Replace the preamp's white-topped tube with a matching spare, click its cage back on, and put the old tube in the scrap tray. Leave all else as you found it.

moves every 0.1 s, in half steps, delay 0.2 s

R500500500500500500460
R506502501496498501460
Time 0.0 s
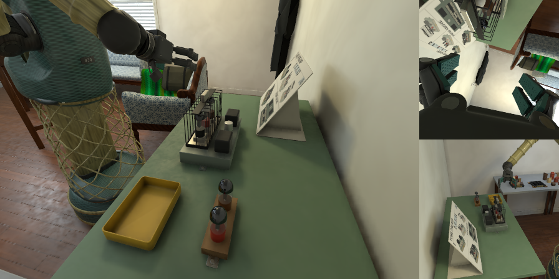C533 R474537420542544579410506543112e355437378

R517508499489496506460
R528514501480496510460
R536518500474494513473
R534518498470492513500
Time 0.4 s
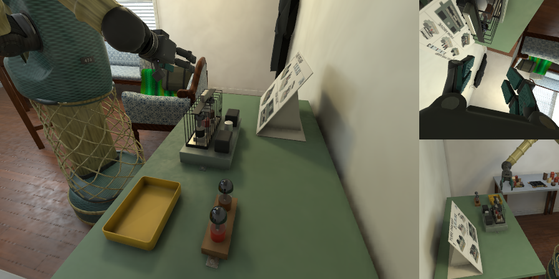C533 R477538420539550578409506541065e358436381

R536518497468492515500
R536518497467492516500
R536520497467492516500
R536520497468492515500
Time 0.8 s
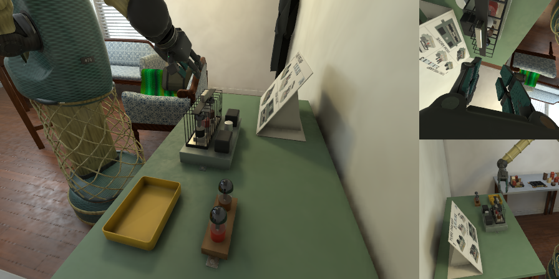C533 R484542419528569567406504535042e371431397

R535518496470492513500
R530516497473492511500
R524514499481496508500
R514510499489498506500
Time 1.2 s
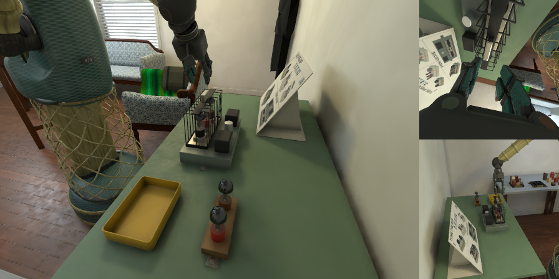C533 R493547418515586549404501527042e387431419

R507504499
hold
hold
hold
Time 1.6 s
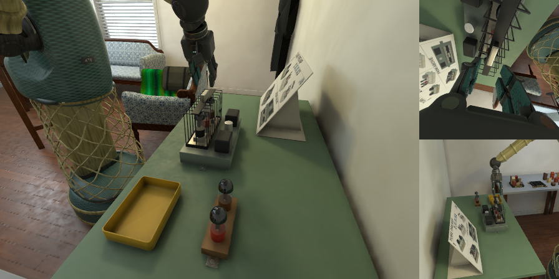C533 R495548418512588545403499526042e391432423

hold
hold
R499516498
R499532498500498500500
R500542500
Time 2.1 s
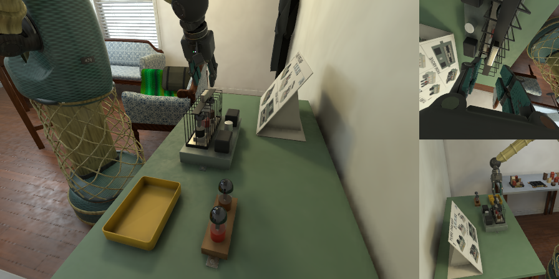C533 R495548418512588545404500526042e391432423

R500542500500498500500
R500538500
R500528500499498498500
R500516500
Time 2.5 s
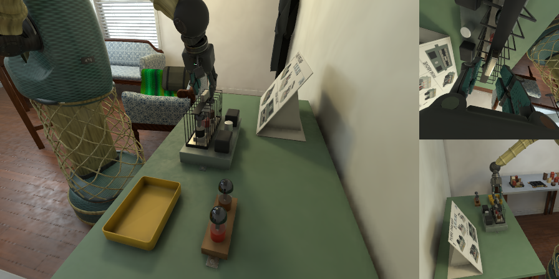C533 R495557417511588546403499525042e393436421

hold
hold
R498500501500500500460
R500500500500500500460
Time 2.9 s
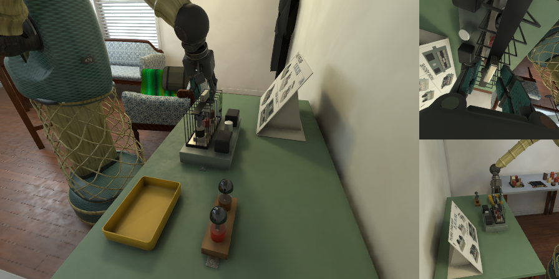C533 R495560417511588545403500524042e395438420

R500500500500500500460
R500498500500500500472
hold
hold
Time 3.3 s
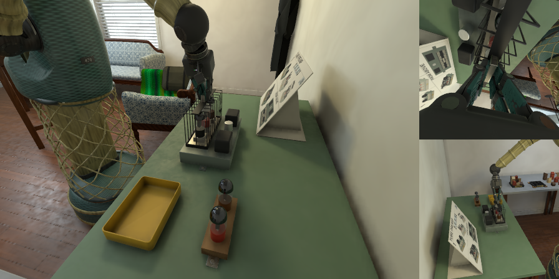C533 R494560417511588545403500524014e395438420

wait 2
R500478500
R500454500
R498426501
R500412503
R500410500
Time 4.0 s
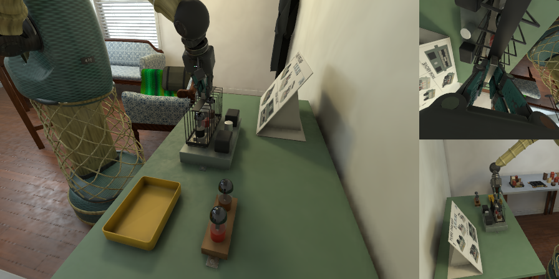C533 R495556417511588545403500524013e393436421

R501416504
R508424519
R514430540
R522438564
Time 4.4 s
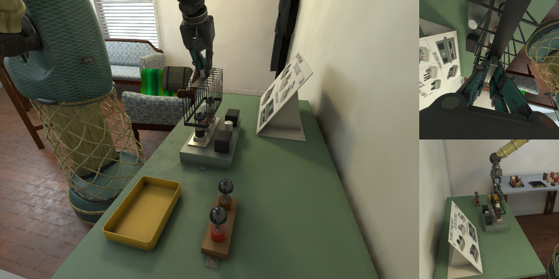C533 R495537418511589545403500524013e387428425

R527446583
R530462596
R530476603
R530496603e513504533
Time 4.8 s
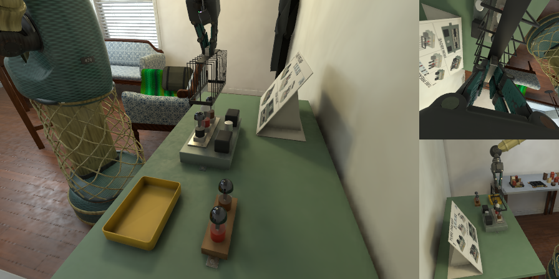C533 R499524430511589545403500524013e386424434

R527510603e515510519
R525526600e518516506
R521538598e523520497
R520550594e528526496
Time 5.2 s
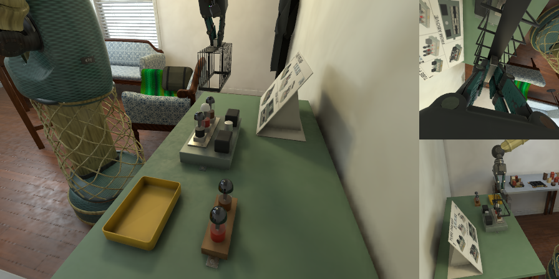C533 R506523452511589545403500524013e389424443

R518560588e532532495
R515570580e535538496
R512576574e538542493
R509584567e541548491
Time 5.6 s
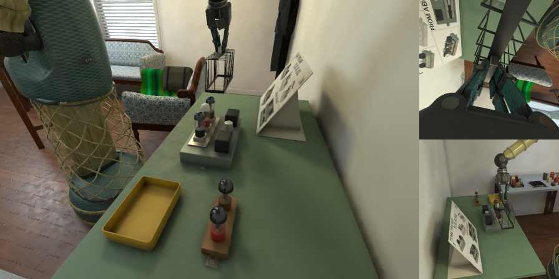C533 R511533473511589545403500524013e395430444

R506590559e541552488
R504594548e540556484
R502590539e538552493
R500574523500500500500e532542498
